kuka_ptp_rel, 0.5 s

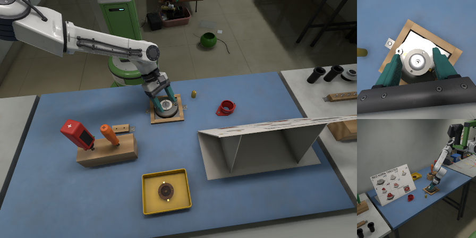R joints 18 84 -127 117 -149 53 85, 678 230 45, 37 33 -87, 66 -75 0, 61. Torso joints 503. Base. Camera 1116 232 638, -52 6 -85, 12 99 -1

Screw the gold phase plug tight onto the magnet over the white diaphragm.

PTP_REL {A1 -5.85, A2 8.83, A3 0.15, A4 0.43, A5 12.06, A6 -5.18, A7 -8.65}
GRIP(42.5)
